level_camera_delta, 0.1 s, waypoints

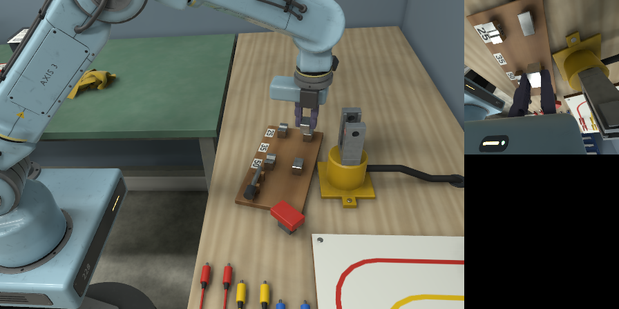R 118 446 616, 0 100 1, 95 0 -32, 17. Base. Camera 1365, -5 64 76, 100 9 0

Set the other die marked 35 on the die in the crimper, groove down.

R508451490499500500485 B500500500
